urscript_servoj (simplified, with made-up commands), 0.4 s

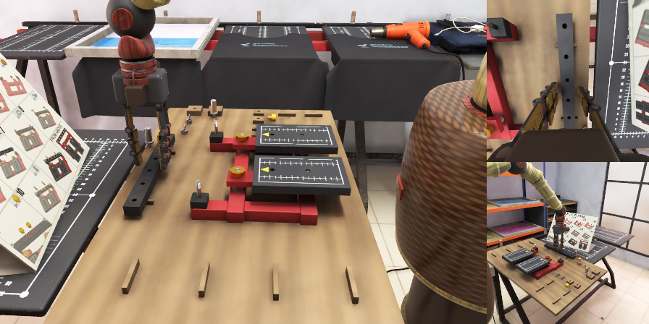R joints -5 38 29 69 0 44 -93, 710 65 66, 0 0 -100, 99 15 0, 44. Torso joints 261. Camera 370 729 461, 18 -85 -50, -98 -21 -1
servoj([-0.0933, 0.6660, 0.5048, 1.2018, 0.0017, 0.7678, -1.6292])
rq_move(170)
set_torso([0.261])

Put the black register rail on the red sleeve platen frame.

servoj([-0.0929, 0.6923, 0.5124, 1.1910, 0.0007, 0.7453, -1.6290])
rq_move(215)
